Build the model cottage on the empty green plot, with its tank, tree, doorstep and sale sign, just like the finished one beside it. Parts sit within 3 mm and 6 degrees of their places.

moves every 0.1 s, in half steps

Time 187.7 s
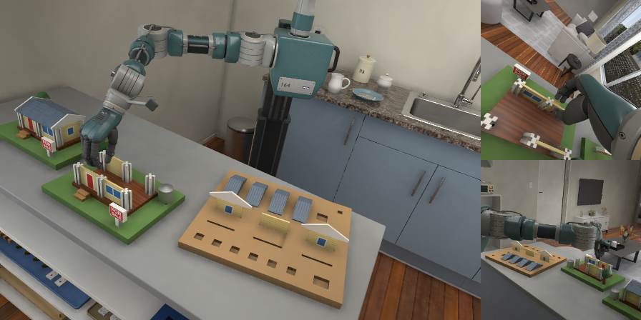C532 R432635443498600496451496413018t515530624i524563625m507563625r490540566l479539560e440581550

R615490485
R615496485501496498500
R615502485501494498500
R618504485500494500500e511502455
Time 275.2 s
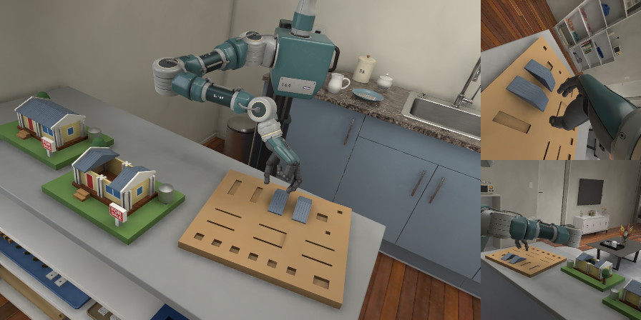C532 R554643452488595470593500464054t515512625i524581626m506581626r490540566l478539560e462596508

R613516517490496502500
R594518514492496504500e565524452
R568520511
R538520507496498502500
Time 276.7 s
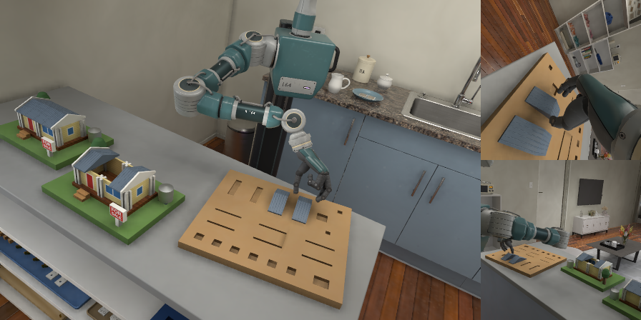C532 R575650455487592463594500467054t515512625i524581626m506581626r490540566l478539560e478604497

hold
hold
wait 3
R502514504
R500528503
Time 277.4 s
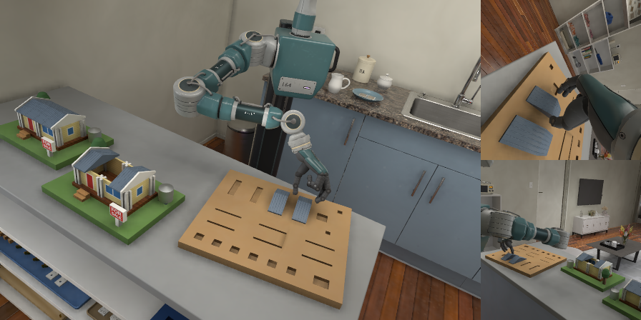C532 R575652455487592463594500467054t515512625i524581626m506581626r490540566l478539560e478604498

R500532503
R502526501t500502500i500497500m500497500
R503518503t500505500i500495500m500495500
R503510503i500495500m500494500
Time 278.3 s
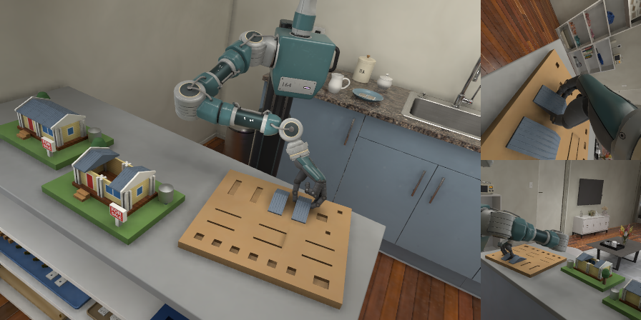C532 R575657455487592463594500467041t515517625i524573626m506573626r490540566l478539560e479608499

R500488503r500500497l501500497
R499472502r500500497
R486454501500502500500r500500497l501500497
R467442502
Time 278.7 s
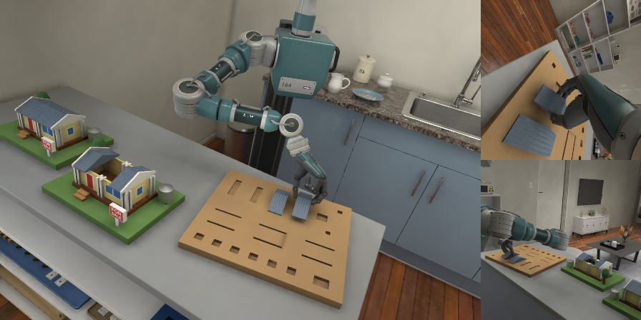C532 R573652455487592463594500466040t515518625i523573625m506573626r490540563l479539556e477605499

R441440503501502498500e443450526
R415446503501504498500r500501498l500501499
R398458502503504500500
R392466503503504500500
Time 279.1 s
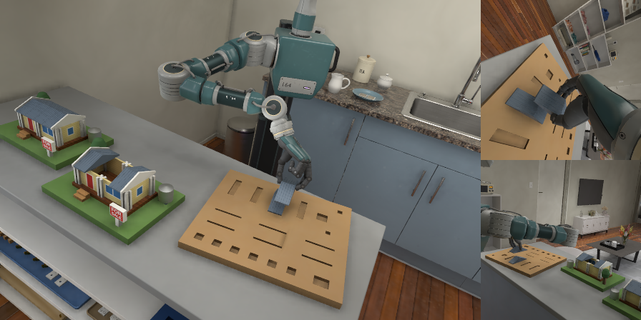C532 R556641455487593464593500464040t515518625i523573625m506573626r490540560l479540554e463596507

R391474504503504500500
R391478504503504500500
R389480503503504500500
R389480503503504500500
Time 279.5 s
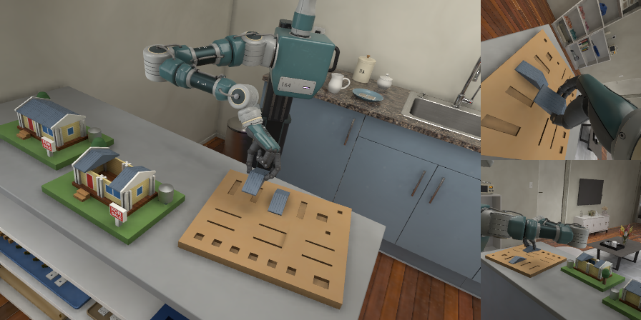C532 R533636455486593466592500462040t515518625i523573625m506573626r490540560l479540554e449589525

R389480503503504500500
R389482503503506500500
R389482503503506500500
R388482504503504500500
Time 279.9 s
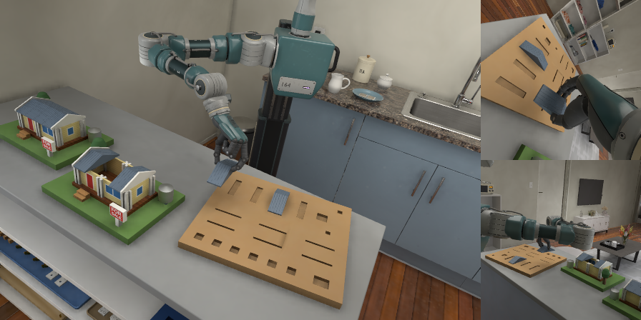C532 R508633456486594469591500459040t515518625i523573625m506573626r490540560l479540554e442584542

R388480504503504500500
R389480503503504500500
R389480503503504500500
R389480503503504500500
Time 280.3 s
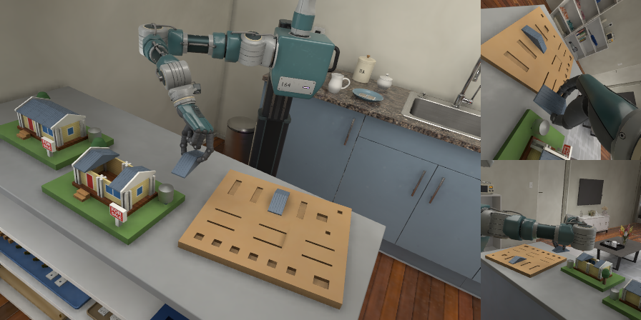C532 R484629456486595471590500456040t515518625i523573625m506573626r490540560l479540554e439580554

R388482504503504500500
R388482504503504500500
R388482504503504500500
R391482504502504501500
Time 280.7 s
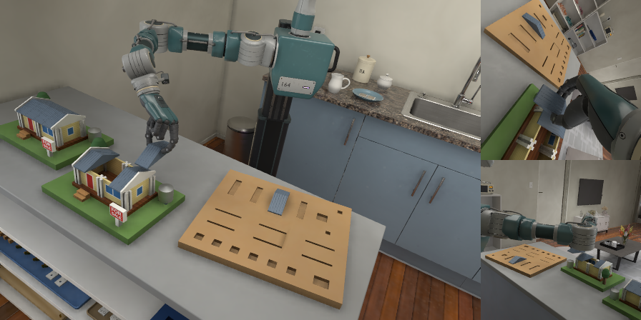C532 R460625456487595473589499454040t515518625i523573625m506573626r490540560l479540554e439579558

R389488503502504501500
R394494504503504500500
R412504503503504500500
R438514504502504501500
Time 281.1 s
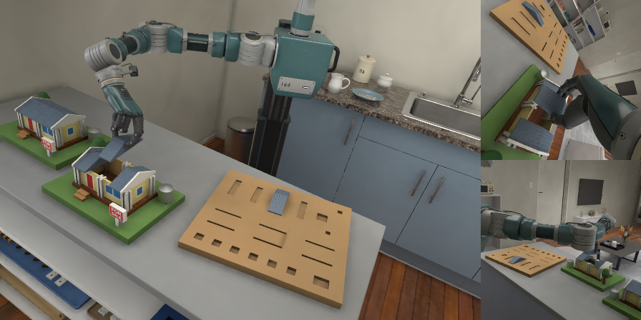C532 R437624456487596475587499451040t515518625i523573625m506573626r490540560l479540554e439579556

R469518503
R489518504
R500512503
R503508503
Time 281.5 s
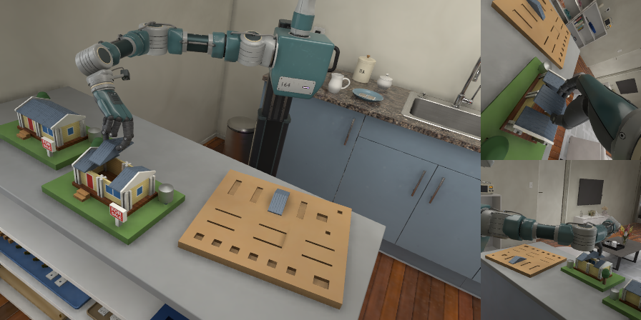C532 R433628456486596475587500450040t515518625i523573625m506573626r490540560l479540554e439580555

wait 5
R503496503
hold
hold
hold
hold
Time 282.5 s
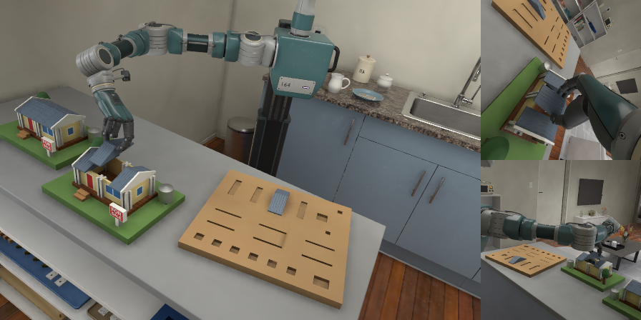C532 R433628456486596475587500450040t515518625i523573625m506573626r490540560l479540554e439580555

Ri501498500m499497499r499501499
hold
hold
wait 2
R504500501
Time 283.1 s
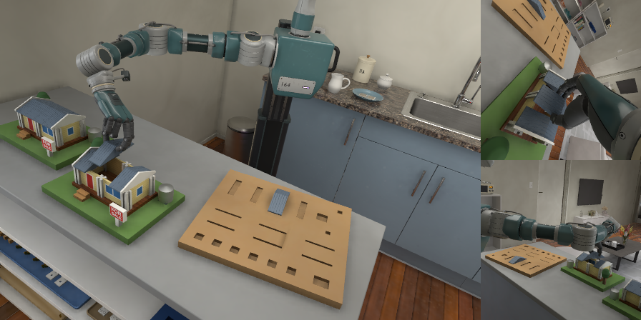C532 R433628456486596475587500450040t515518625i524573626m506573626r490541559l479540554e439580555

R504502501499500502500
R506504502497500503500
R505504504496500505500
R505504504
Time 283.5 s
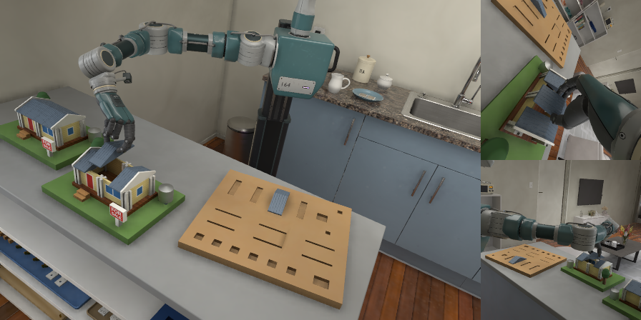C532 R433629456484595474587501450040t515518625i524573626m506573626r490541559l479540554e439580556

R505506504497498503500
R504508501
R502508501499500502500
R503508503
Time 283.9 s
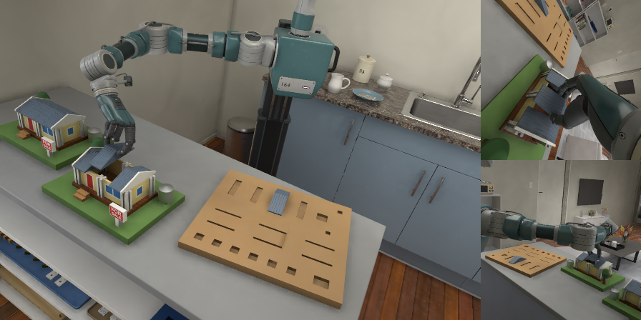C532 R433632456483595473587502451040t515518625i524573626m506573626r490541559l479540554e439580557

R503508503
R503508503
R503508503
hold
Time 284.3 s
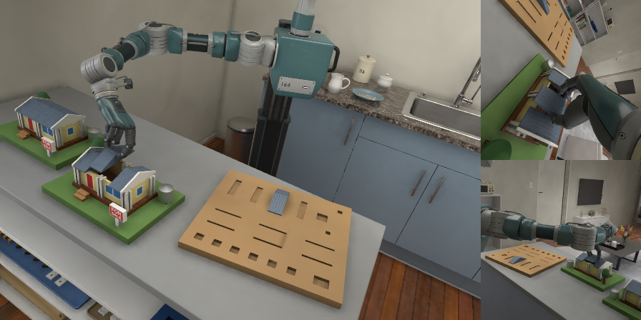C532 R433634456483595473587502451040t515518625i524573626m506573626r490541559l479540554e439580557

R503500503
hold
Ri499497499m501498499
hold
hold
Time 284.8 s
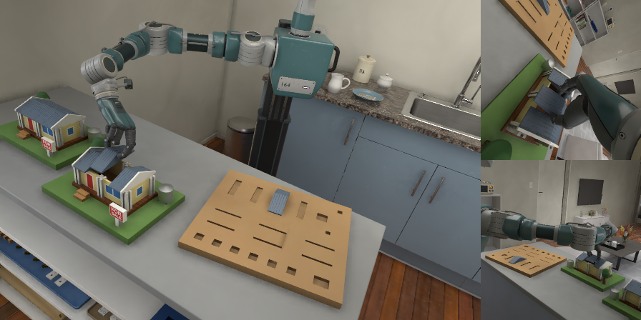C532 R434634456483595473587502451040t515518625i524573625m507573625r490541559l479540554e439580557

hold
R500504503
R499510504
R499512504
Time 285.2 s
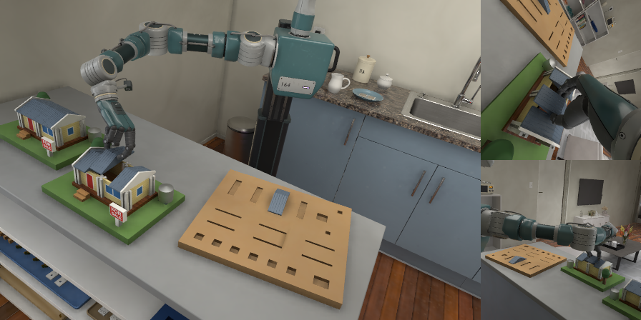C532 R433635456483595473587502451040t515518625i524573625m507573625r490541559l479540554e439580557

R500508503
R500504503
hold
R503498503
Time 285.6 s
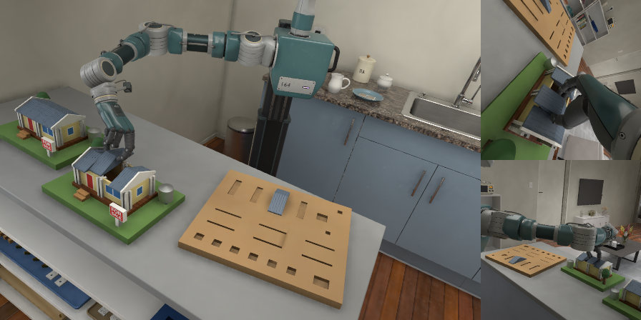C532 R433637456483595473587502451040t515518625i524573625m507573625r490541559l479540554e439580557

hold
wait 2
R503500503t500503500i500499500m500499500
R503502503t500499500i500499500m500499500
Ri500501500m500501500
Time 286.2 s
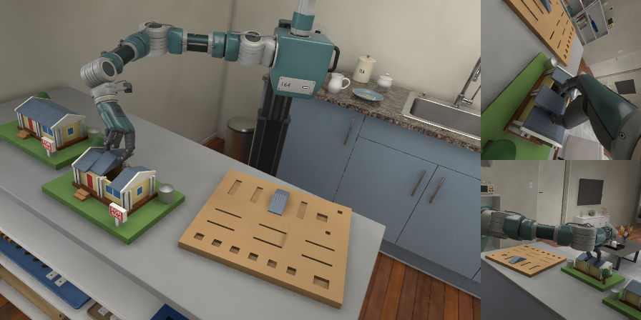C532 R433637456483595473587502451041t515517625i524573625m507573625r490541559l479540554e439580557

Rt500498500i500502500m500502500
R503490503t500498500i500503500m500503500
R506484505t500497500i500503500m500503500
R523486516497498497500t500496500i500505500m500505500r500500502l500500502
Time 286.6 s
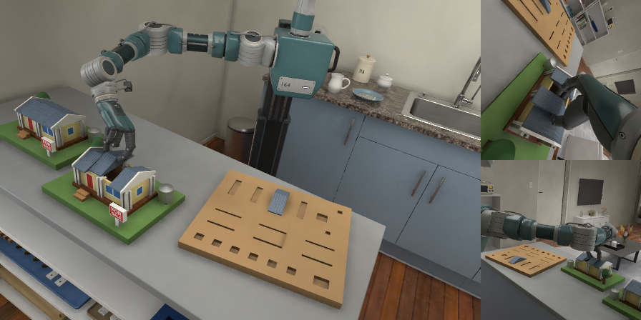C532 R433635457483595473587502451047t515515625i524576625m507576625r490541559l479540554e439580557

R541494528495496493500r500498503
R554504539493496489500t500499500i500503500m500503500r500498503
R557510538494496488500r500499503l500500502
R548516533495496491500
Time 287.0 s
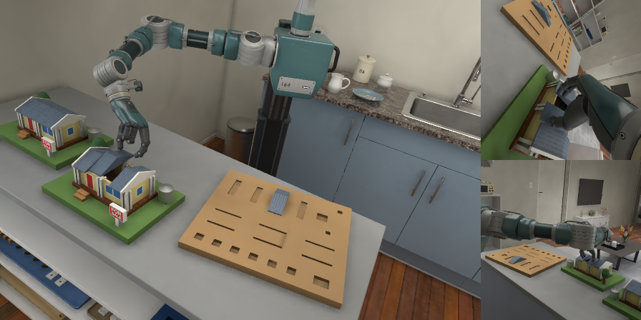C532 R443636463490594469588494453053t515512625i524580625m507581625r490539563l478540557e438576566

R535518526495498493500r500500502l500500502
R517518514r500501502
R503516503
R496510492l501499501
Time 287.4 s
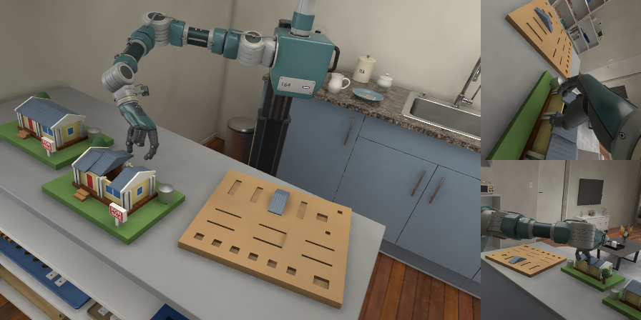C532 R447640466493594467588491454053t515513625i524580625m507581625r490540566l478540559e438575568

R496504489
R496498489
R498498490
R498498493
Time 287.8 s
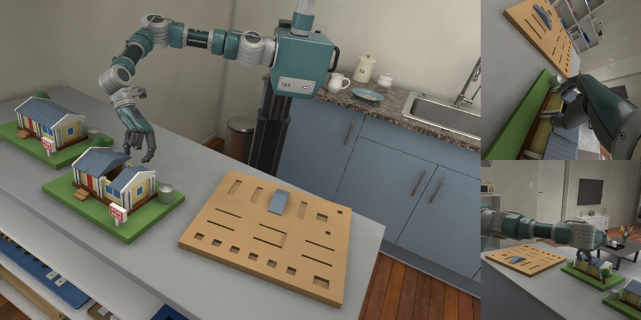C532 R446641464493594467588490454053t515513625i524580625m507581625r490540566l479539559e438576566

R498498496
hold
hold
hold
R503496505
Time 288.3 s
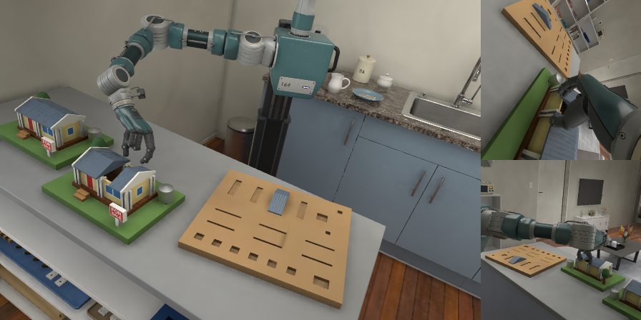C532 R445641463493594467588491454053t515513625i524580625m507581625r490540566l479539559e438577565

R506494508
R508488506
R510482503
R533480501500498500500
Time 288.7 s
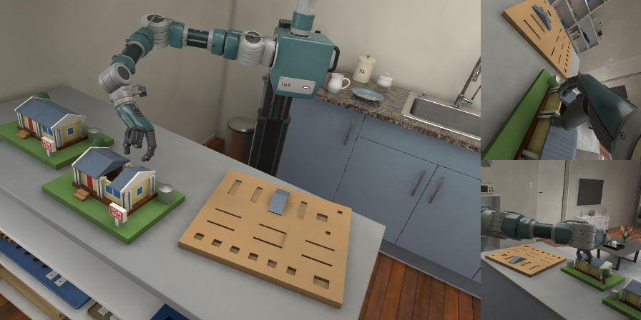C532 R447639464493594467588491454053t515513625i524580625m507581625r490540566l479539559e438576566

R560482500
R587490498500496503500
R602496498499496504500
R612504498499496504500
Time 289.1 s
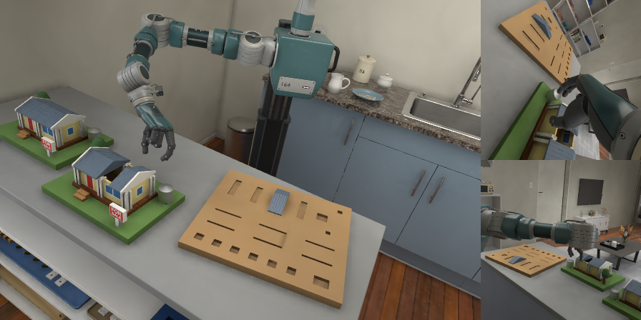C532 R463637463492594467590492456053t515513625i524580625m507581625r490540566l479539559e438576566

R615506498499496502500
R618508498499496502500
R618510498500496503500
R618510498499496504500
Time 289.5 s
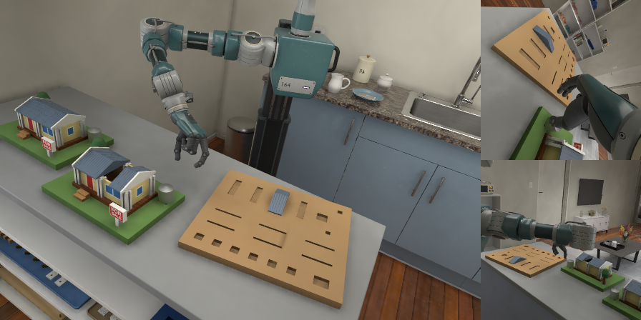C532 R487639463491594466591494459053t515513625i524580625m507581625r490540566l479539559e438579560

R618510498497496503500
R619508499499496502500
R619510499500496503500e514536429
R618510498499496504500e520536421
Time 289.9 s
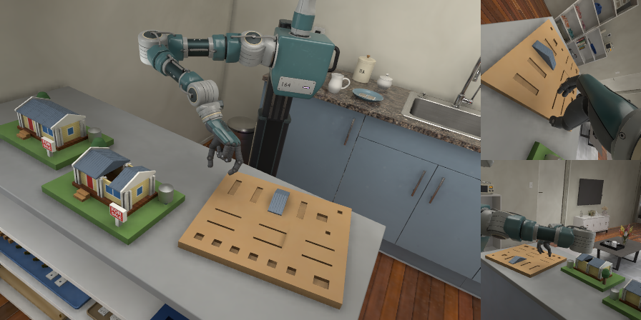C532 R508641462490593465592496461053t515513625i524580625m507581625r490540566l479539559e441587547

R616510497497496503500e528540417
R617510499499496502500e535542415
R617512499500496503500
R617512499499496504500
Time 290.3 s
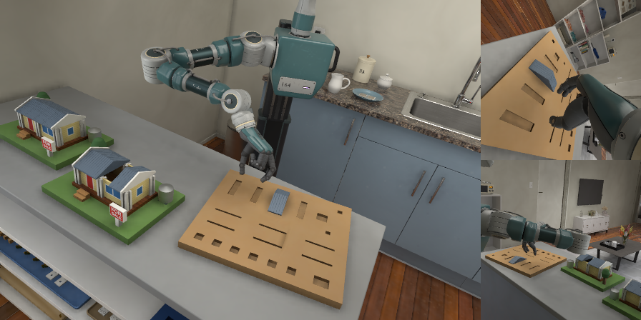C532 R536643461488593464593498464053t515513625i524580625m507581625r490540566l479539559e449596528

R614516500497496503500
R592516500
R568516501499498502500
R540516502
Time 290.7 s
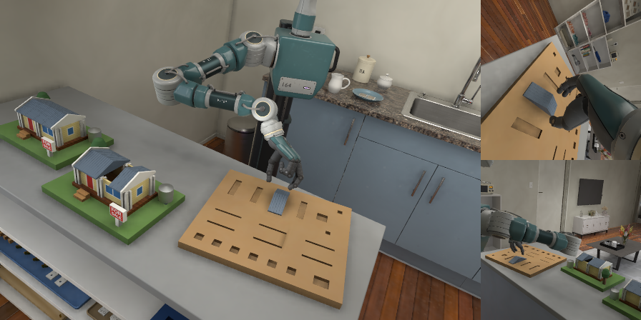C532 R555647461487592463594500466053t515513625i524580625m507581625r490540566l479539559e461605513

R519516502
R506514502
R503508503
hold
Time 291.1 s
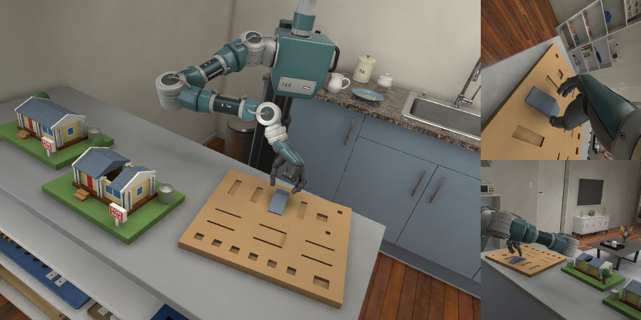C532 R557650461487592463594500466053t515513625i524580625m507581625r490540566l479539559e463607512

R502500501
hold
hold
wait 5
R503514503
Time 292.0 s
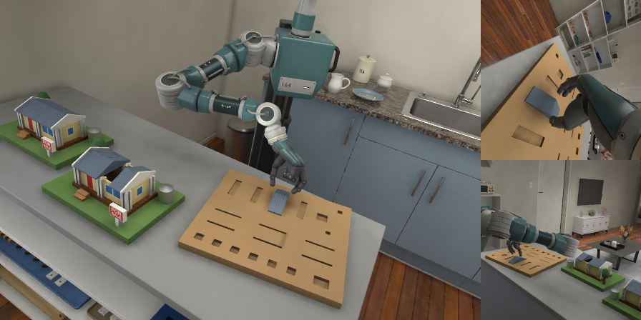C532 R557650461487592463594500467053t515513625i524580625m507581625r490540566l479539559e463607512

R503528503
R502532504
R500526503t500503500i500497500m500497500
R502518501t500505500i500495500m500495500
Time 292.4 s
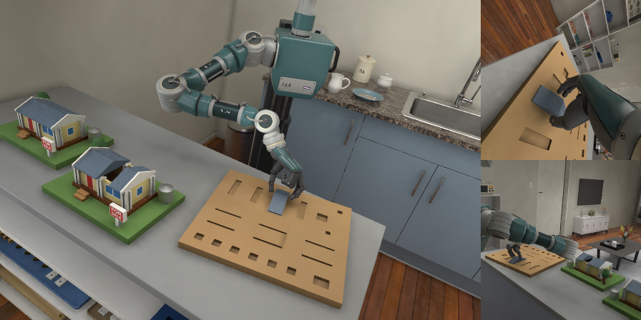C532 R557656461487592463594500467050t515514625i524579625m507579625r490540566l479539559e464610513

R502510501i500495500m500495500
R502504501t500505500i500495500m500495500
Rt500505500i500495500m500495500
Ri500495500m500495500
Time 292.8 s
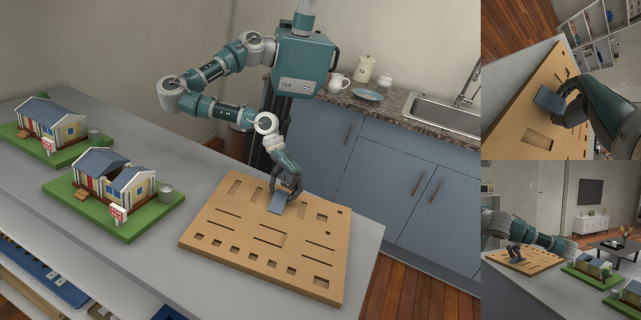C532 R557657461487592463594500467041t515518625i524574626m507574626r490540566l479539559e464611514

Rt500503499i500499500m500499499
Rt500506499i499498500m499498499r500500497l500500498
hold
Rt500507499i499496499m500496499r500500497l500500497
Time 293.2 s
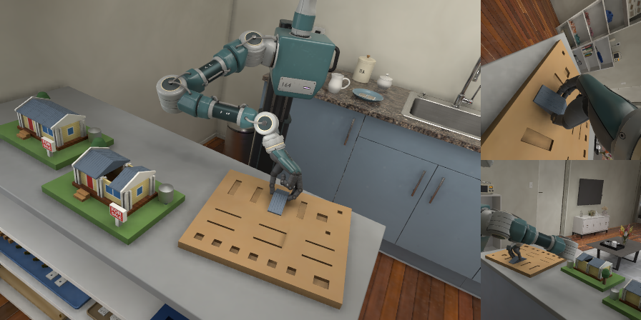C532 R557657461487592463594500467040t515519625i523574626m506574625r490540563l478539557e464611514

R500500503i500496499r500500497
Rl501501498
hold
Rr500501498l500501498
hold
R503496503
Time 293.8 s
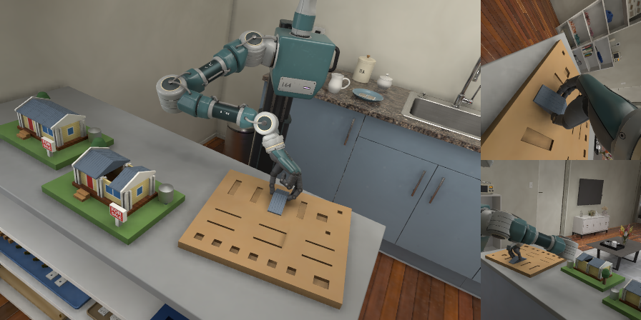C532 R557657461487592463594500466040t515519624i524574625m507574625r490541560l478541554e463611514

R503486503
R494470501
R477454500
R453448498500502500500
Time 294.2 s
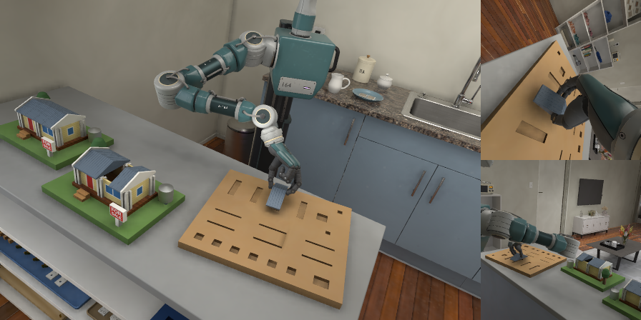C532 R554651461487592463594500466040t515519624i524573625m507574625r490541560l478541554e462608514

R427448495501504498500e446444544
R407454494503504497500
R395460492501504496500
R393466493501504496500
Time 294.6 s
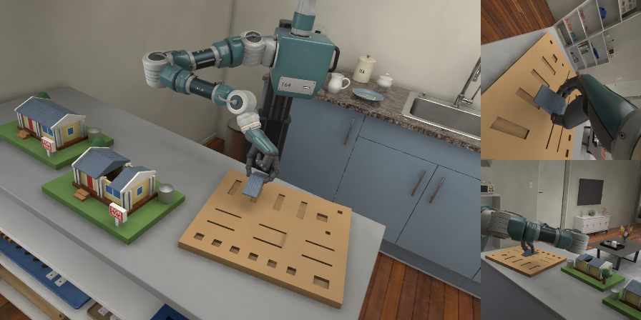C532 R533642459489593464593498464040t515519624i524573625m507574625r490541560l478541554e450596526

R391470491502506494500
R391472491
R390474493503506497500
R390474493503506497500
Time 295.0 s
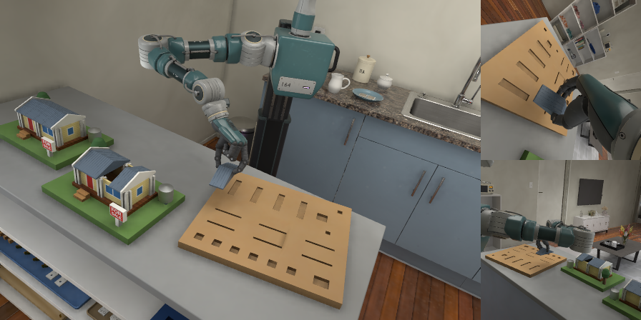C532 R513636457490594466592495461040t515519624i524573625m507574625r490541560l478541554e442587543

R390474493501506496500
R393472493501504496500
R391474494503504497500
R390474493503504497500
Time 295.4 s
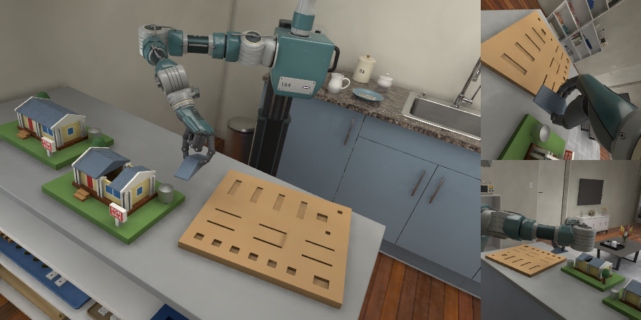C532 R486630455492594468590493457040t515519624i524573625m507574625r490541560l478541554e439582554

R390474493501506496500
R393472493501506496500
R391474494501504496500
R390478493500504497500
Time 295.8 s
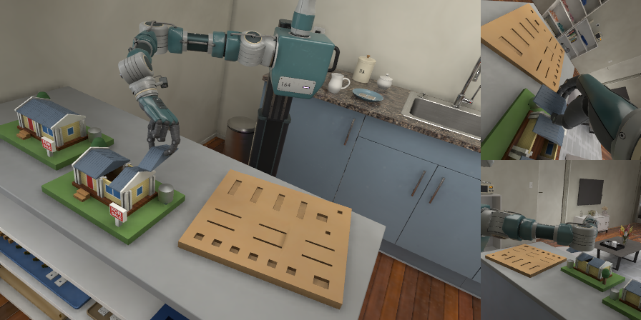C532 R462625453495595469588489454040t515519624i524573625m507574625r490541560l478541554e439580557

R390482493501506498500
R403492493503504497500
R424504495501504498500
R452514499
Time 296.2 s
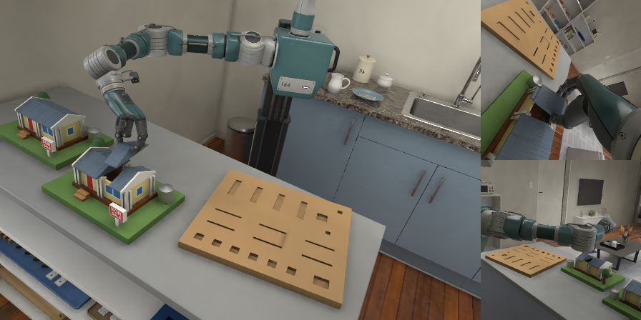C532 R443625451496595470586488451040t515519624i524573625m507574625r490541560l478541554e439581554

R480516502500502500500
R497516503
R503512503
hold
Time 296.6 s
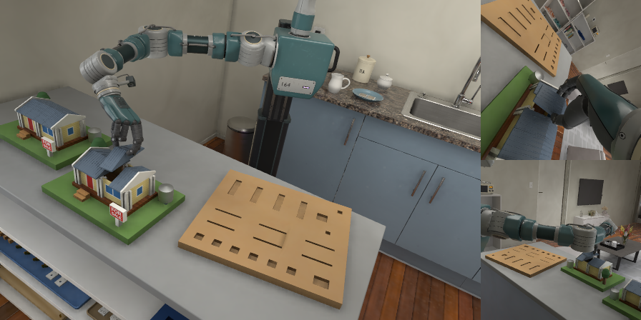C532 R441628451496595470586488451040t515519624i524573625m507574625r490541560l478541554e439582553

hold
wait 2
Rt502506499r500501500
hold
R503496503
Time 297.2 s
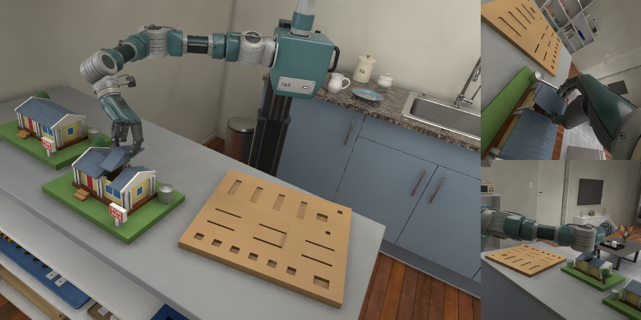C532 R441628451496595470586488451040t516519624i524573625m507573625r490542559l478541554e439582553

hold
Rt499507499
hold
hold
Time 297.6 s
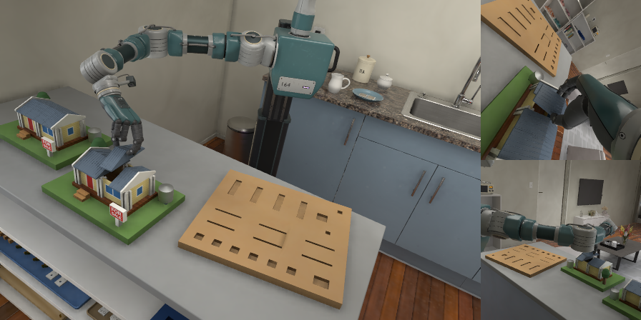C532 R441628451496595470586488451040t516519624i524573625m507573625r490542560l478541554e439582554

hold
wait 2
R505500504499500502500
R507504503496498502500
R507508503
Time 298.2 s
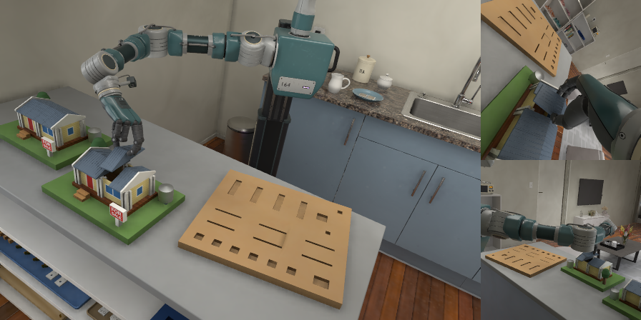C532 R441628451496595469586488451040t515519624i524573625m507573625r490542560l478541554e439582554

R506510502
R503510503
R503510503
R502506504
